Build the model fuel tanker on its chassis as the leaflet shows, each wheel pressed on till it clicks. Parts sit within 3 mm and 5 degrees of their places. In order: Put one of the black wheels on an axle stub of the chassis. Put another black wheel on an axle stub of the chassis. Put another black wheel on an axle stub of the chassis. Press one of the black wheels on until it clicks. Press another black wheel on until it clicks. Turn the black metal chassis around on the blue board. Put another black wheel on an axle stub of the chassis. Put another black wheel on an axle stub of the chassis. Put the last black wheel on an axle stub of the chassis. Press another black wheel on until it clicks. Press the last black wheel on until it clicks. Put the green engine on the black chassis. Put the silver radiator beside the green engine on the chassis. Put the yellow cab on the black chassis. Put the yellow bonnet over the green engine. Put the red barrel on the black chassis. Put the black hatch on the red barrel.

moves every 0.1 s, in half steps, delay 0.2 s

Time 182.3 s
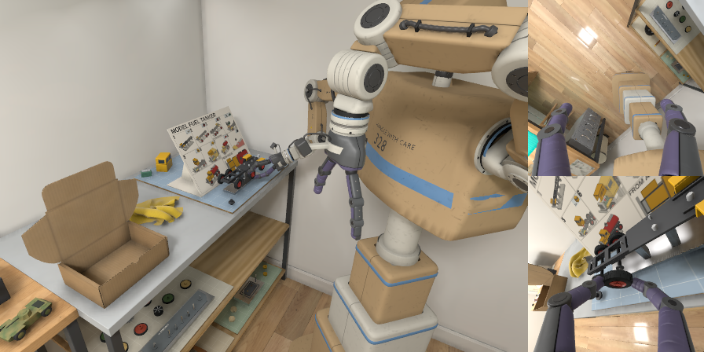C526 R487648542414550499539568561037t500476645i500529646e550568574 L530576373501600500472500596126t500575646i500426647e575503342

R501496498t500506499i500489498
hold
Rt500507498
Rt500508498
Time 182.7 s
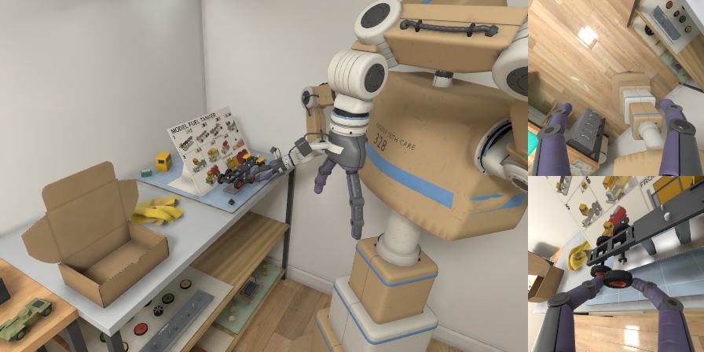C526 R487650539413549499536564568038t500475646i500530646e548572572 L530576373501600500472500596126t500575646i500426647e575503342

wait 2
R499500502
R494502505501500503500
R489506507
R486508510502502501500
R489506509502502501500
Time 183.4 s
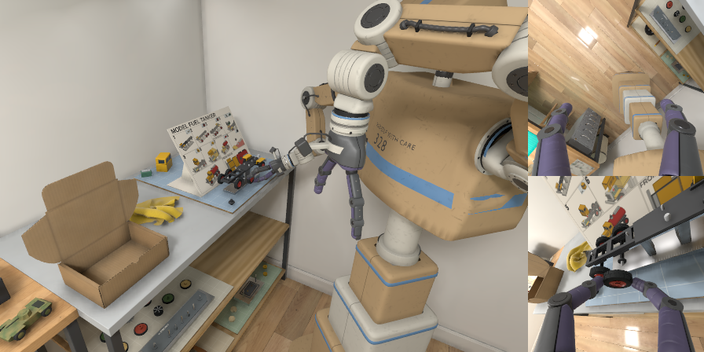C526 R486651540413549500535564568038t500475646i500530647e548573571 L530576373501600500472500596126t500575646i500426647e575503342

R494502505
R499500502
hold
hold
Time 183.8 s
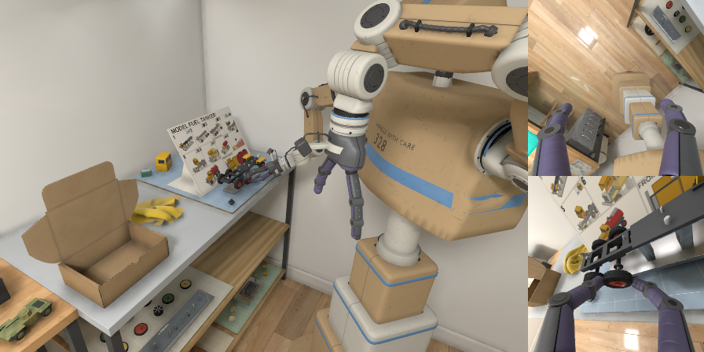C526 R483653542412548501536564568038t500475646i500530647e547573571 L530576373501600500472500596126t500575646i500426647e575503342

hold
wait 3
R501496498499500502500
hold
R498498499
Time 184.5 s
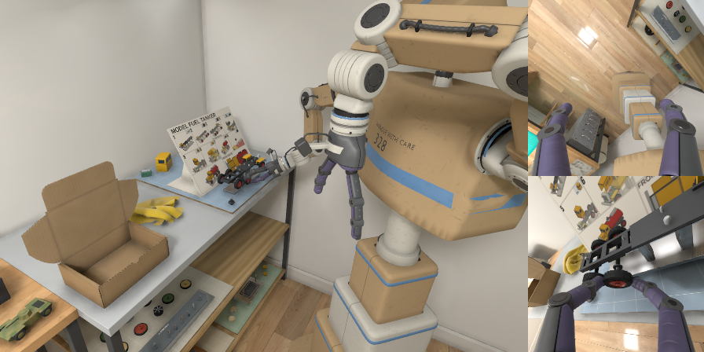C526 R483653542412548501536564568038t500475646i500530647e547573571 L530576373501600500472500596126t500575646i500426647e575503342

R495498503
R492496504
R492496504
R495496503
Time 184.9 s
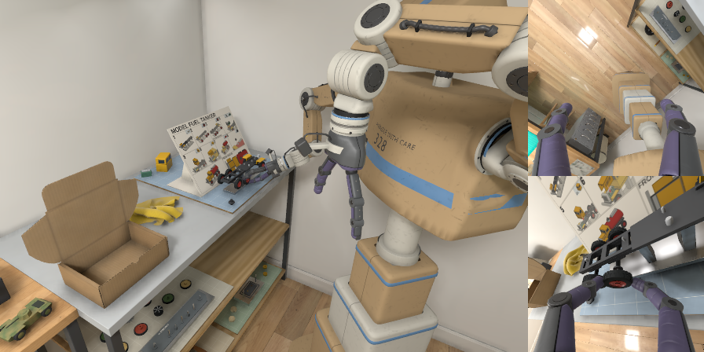C526 R482653543412548500535564568038t500475646i500530647e547574570 L530576373501600500472500596126t500575646i500426647e575503342

R495496503
hold
R500496500
Rt500509497i500486497
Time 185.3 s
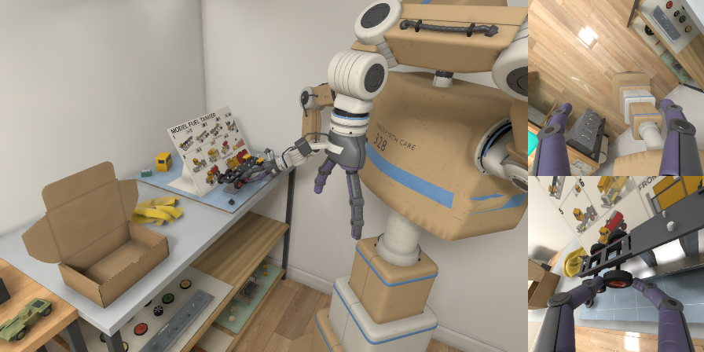C526 R480653543412547501535564568038t500475646i500530647e547573571 L530576373501600500472500596126t500575646i500426647e575503342

Rt500508498i500488498
hold
Rt500507498
Rt500509497i500485496
Rt500511497i500483496
Rt500509498i500486497
Rt500503499i500495499
Rt500499500i500501500
Rt500497500i500503500
Rt500495500i500505500
Rt500492500i500505500
Rt500494500i500501500
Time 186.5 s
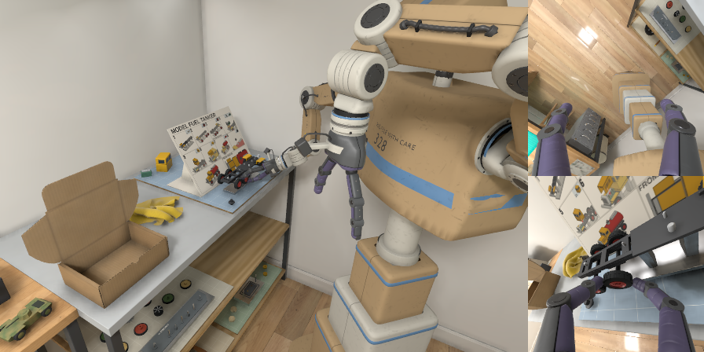C526 R480653544412548501535564568042t500473646i500532647e547573571 L530576373501600500472500596126t500575646i500426647e575503342

hold
hold
hold
hold
R505496497
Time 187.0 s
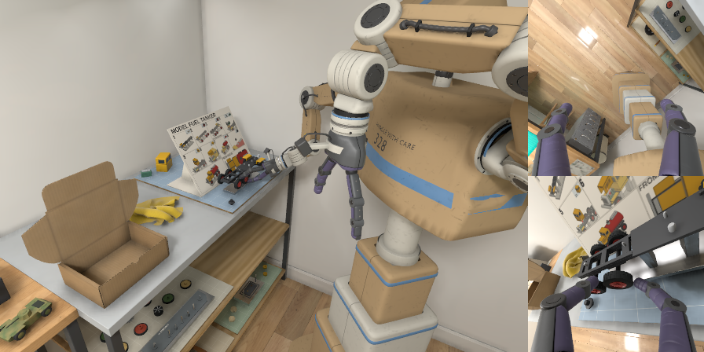C526 R480653544412548501535564568051t500466646i500534647e547573571 L530576373501600500472500596126t500575646i500426647e575503342

R509494499
R522488496
R535484494
R537482495
R533484494e517502507
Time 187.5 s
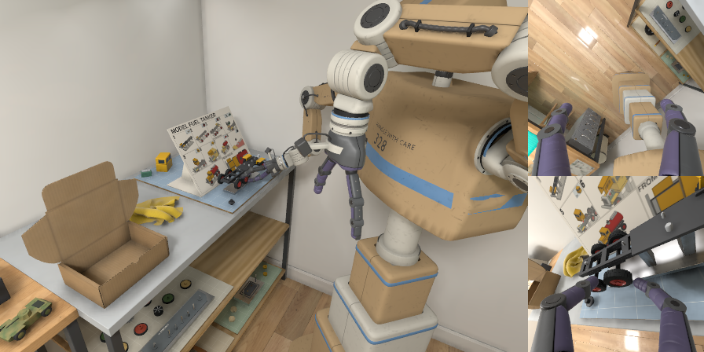C526 R482652543412548501535564568051t500466646i500534647e548572571 L530576373501600500472500596126t500575646i500426647e575503342

R520488496
R509494499
hold
hold
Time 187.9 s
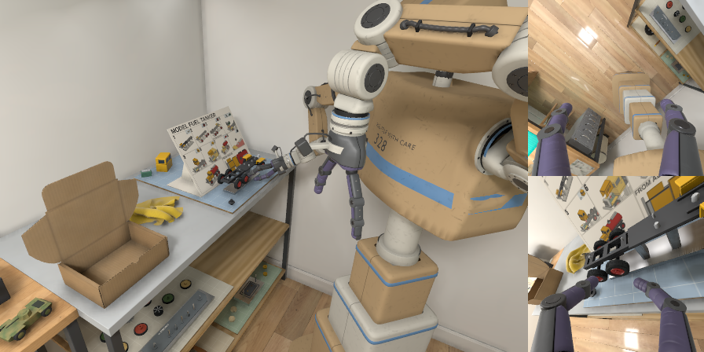C526 R488649543412548501536564568051t500466646i500534647e551572573 L530576373501600500472500596126t500575646i500426647e575503342

R501494509492504493500t500488500i500512500
R500490519484510484500t500476500i500524500
R499484529476518476500t500474500i500527500
R501482538470522468500t500482500
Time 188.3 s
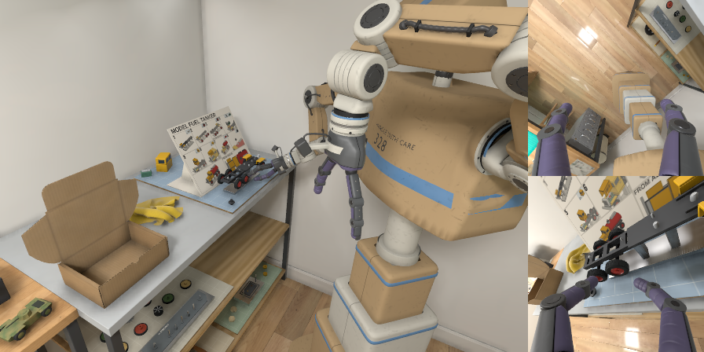C526 R488649543413549501537565566056t500463646i500536647e551570574 L530576373501600500472500596126t500575646i500426647e575503342

R500480546466526462500
R501480551465532458500
R501480557468536456500
R500478561470540455500
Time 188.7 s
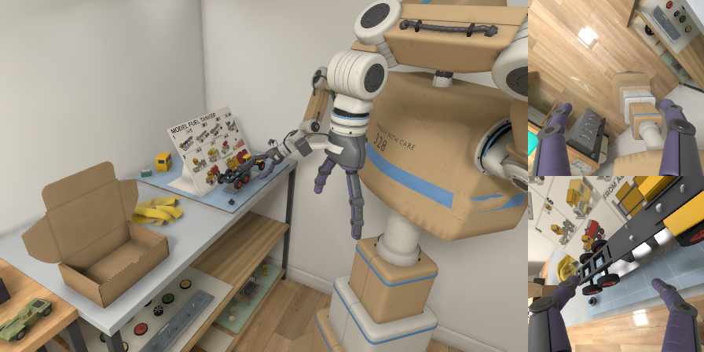C526 R487647551426567501561566544109t500437646i500562647e560554579 L530576373501600500472500596126t500575646i500426647e575503342

R498478558473542454500
R496478558477546453500
R495480555481546454500
R496480553485548455500
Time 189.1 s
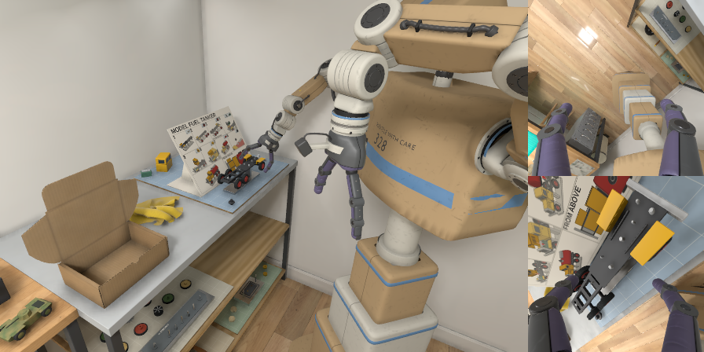C526 R487644564451587501587549508110t500436646i500563647e564549580 L530576373501600500472500596126t500575646i500426647e575503342

R495480549489548457500
R496482541493540462500
R499488531495532469500
R502492520497524476500e416508448
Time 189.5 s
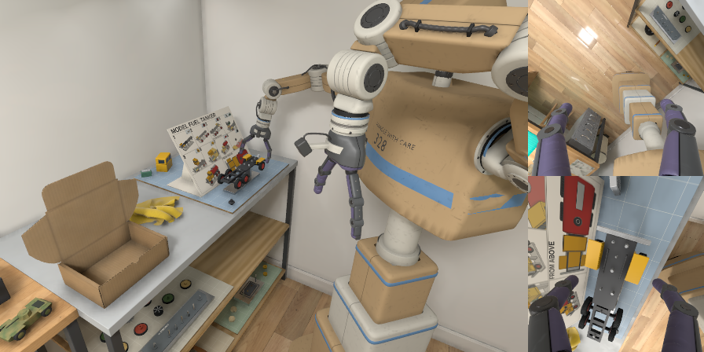C526 R487640577482598501594518470110t500436646i500563647e551554576 L530576373501600500472500596126t500575646i500426647e575503342

R501492509500514487500e446496464
hold
R503496499503500499500
hold
